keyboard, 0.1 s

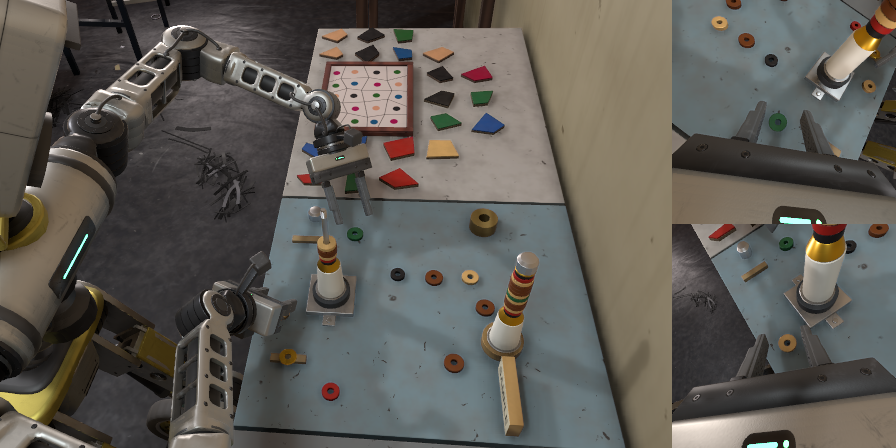R -144 798 560, 33 71 62, 88 0 -47, 46. L -10 787 744, 24 71 -66, -94 0 -35, 49. Base. Camera 848, -4 74 67, 100 5 0

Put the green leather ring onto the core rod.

L> f3 w2
